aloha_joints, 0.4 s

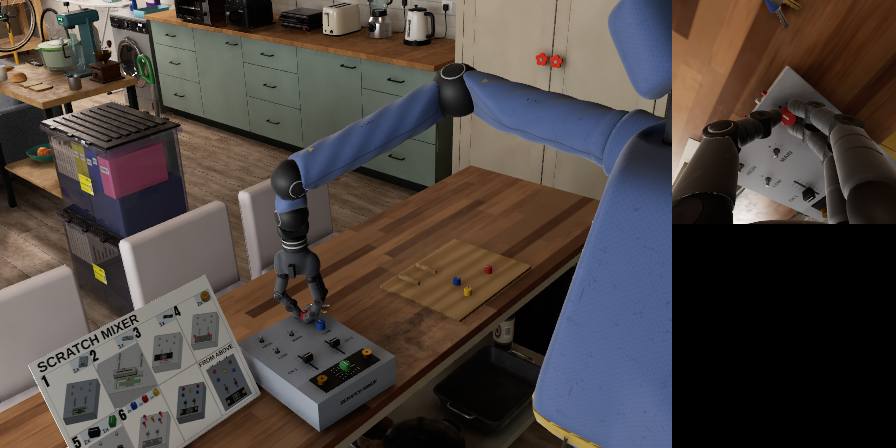R joints 96 10 -115 79 -69 11 -50, 845 27 101, -2 -1 -100, -87 -49 3, 5, tips 0 -13 174, 15 14 177, -15 15 177. Torso joints 875. Base. Camera -265 1044 1087, 62 -64 -45, -74 -68 -5
[1.683, 0.179, -2.010, 1.371, -1.202, 0.200, -0.881, 0.03, 0.000, -0.013, 0.174, 0.015, 0.014, 0.177, -0.015, 0.015, 0.177, 0.875, 0.000, 0.000, 0.000]

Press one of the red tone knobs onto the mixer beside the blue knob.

[1.685, 0.183, -2.008, 1.380, -1.201, 0.195, -0.876, 0.09, 0.000, -0.018, 0.175, 0.015, 0.018, 0.177, -0.015, 0.019, 0.177, 0.875, 0.000, 0.000, 0.000]
